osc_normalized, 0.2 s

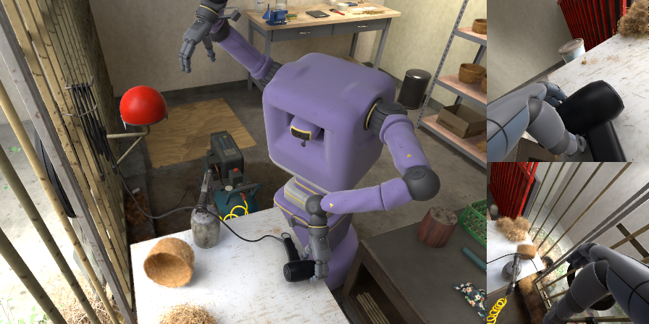R 551 -176 557, 0 0 -100, 100 0 0, 83, tips 17 -11 104, 26 92 107, 7 92 107. L 561 308 29, 20 -10 -97, -42 -91 1, 54, tips 17 -5 105, 26 -75 107, 7 -75 107. Camera 1132 566 923, -56 -54 -62, -70 72 0

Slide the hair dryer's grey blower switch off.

[0.000, 0.000, 0.000, 0.000, 0.000, 0.000, -1.00, 0.000, 0.000, 0.000, 0.000, 0.000, 0.000, 0.000, 0.000, 0.000, 0.000, 0.000, 0.000, 0.000, 0.000, 0.000, -0.26, 0.000, 0.012, 0.000, 0.000, -0.011, -0.003, 0.000, 0.010, 0.000]
